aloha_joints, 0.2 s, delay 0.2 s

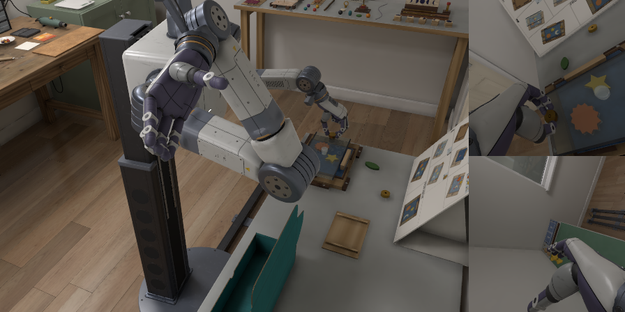R joints 79 13 14 131 108 107 -96, 301 -533 645, 66 -75 5, -62 -58 -53, 96, tips 15 -12 123, 21 106 124, 4 106 125, -13 107 122, -28 104 102. L joints -19 40 12 122 33 -68 15, 420 386 53, -1 1 -100, -100 -3 0, 19, tips 16 -29 124, 24 -63 125, 6 -62 125, -10 -40 60, -21 -40 54. Torso joints 720. Base. Camera 524 -985 940, -27 76 -59, 95 31 -3
[-0.328, 0.702, 0.214, 2.130, 0.582, -1.180, 0.256, 0.20, 0.016, -0.029, 0.124, 0.024, -0.063, 0.125, 0.006, -0.062, 0.125, -0.010, -0.040, 0.060, -0.021, -0.040, 0.054, 1.382, 0.225, 0.246, 2.290, 1.883, 1.863, -1.669, 1.00, 0.015, -0.012, 0.123, 0.021, 0.106, 0.124, 0.004, 0.106, 0.125, -0.013, 0.107, 0.122, -0.028, 0.104, 0.102, 0.720, 0.000, 0.000, 0.000]

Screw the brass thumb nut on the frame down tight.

[-0.238, 1.025, 0.090, 1.845, 1.457, -1.077, -0.810, 0.04, 0.017, -0.045, 0.119, 0.023, -0.054, 0.122, 0.005, -0.055, 0.122, -0.010, -0.041, 0.057, -0.021, -0.041, 0.052, 1.382, 0.225, 0.246, 2.288, 1.883, 1.863, -1.668, 1.00, 0.015, -0.012, 0.123, 0.021, 0.106, 0.124, 0.004, 0.106, 0.125, -0.013, 0.107, 0.122, -0.028, 0.104, 0.102, 0.720, 0.000, 0.000, 0.000]
